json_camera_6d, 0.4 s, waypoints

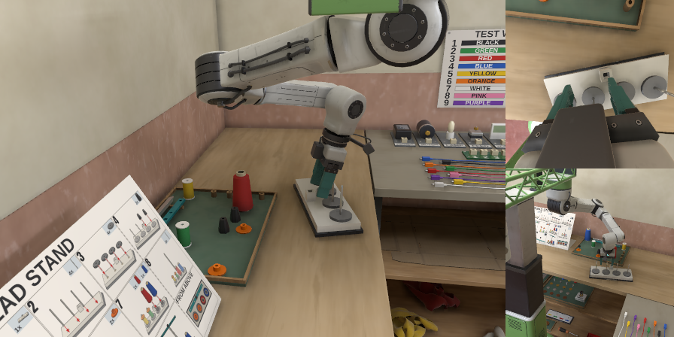R 174 47 1092, -23 90 38, -8 -41 91, 66. Base. Camera 548, -4 -92 -38
{"arm": {"position": [0.174, 0.047, 1.092], "rotation": [-0.971, -0.178, -0.160, -0.076, -0.407, 0.910], "gripper": 0.066}, "base": [0.000, 0.000, 0.000]}

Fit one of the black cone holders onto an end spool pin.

{"arm": {"position": [0.038, 0.010, 1.061], "rotation": [-0.911, 0.063, -0.407, -0.401, -0.367, 0.840], "gripper": 0.066}, "base": [0.000, 0.000, 0.000]}
